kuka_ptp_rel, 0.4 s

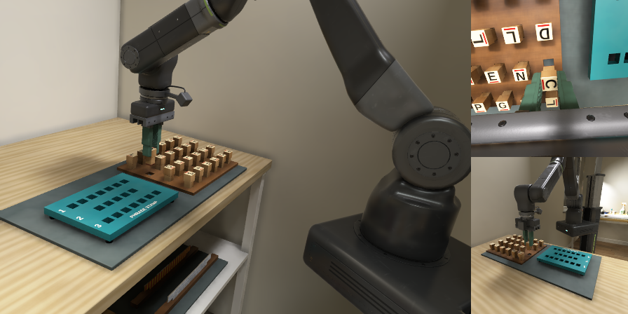R joints -36 52 73 0 54 3, 566 284 79, 0 0 -100, -54 84 0, 19. Torso joints 470. Base. Camera -258 613 403, 77 -54 -34, -53 -84 13

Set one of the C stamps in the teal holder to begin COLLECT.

PTP_REL {A1 -5.15, A2 -2.66, A3 -0.34, A4 -0.04, A5 2.97, A6 23.70}
GRIP(0.0)
